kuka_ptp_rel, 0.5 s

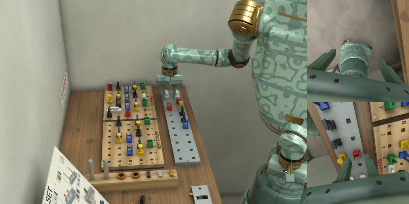R joints -38 8 68 110 81 -120 -50, 0 -558 887, 0 0 -100, 59 -81 0, 34. L joints 15 -3 -36 102 66 -149 98, 345 43 899, 0 0 -100, 0 -100 0, 110. Torso joints 440. Base. Camera 1315 165 1774, -73 -45 -52, -52 85 0

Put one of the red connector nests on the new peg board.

R: PTP_REL {A1 3.62, A2 -2.12, A3 -1.54, A4 -6.77, A5 -9.09, A6 8.41, A7 -9.10}
L: PTP_REL {A1 -0.11, A2 -0.09, A3 0.15, A4 0.24, A5 0.16, A6 -0.41, A7 0.16}
